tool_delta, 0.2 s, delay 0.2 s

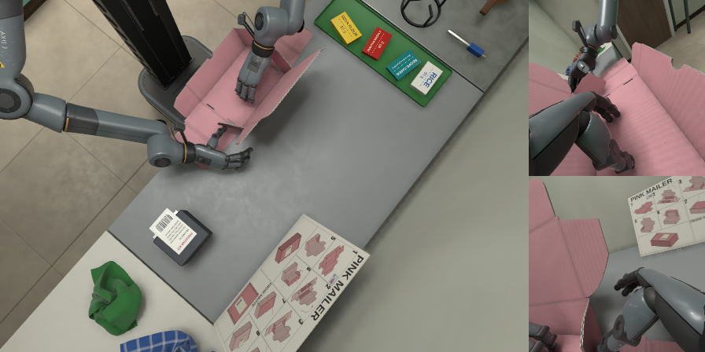R -81 964 234, 59 54 61, 72 0 -70, 87, tips 17 -7 123, 28 96 125, 6 96 125, -17 96 121. L -42 993 432, 1 100 -2, 47 1 88, 69, tips 17 -4 124, 27 -89 125, 6 -89 125, -16 -90 121. Base. Camera 1011, 1 99 13, 100 -1 0

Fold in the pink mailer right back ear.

R508495515497509502509t501493497i500506500m500506500r500506500 L500501510499501500499t500496501i500500500m500495502r500500500 B500500500
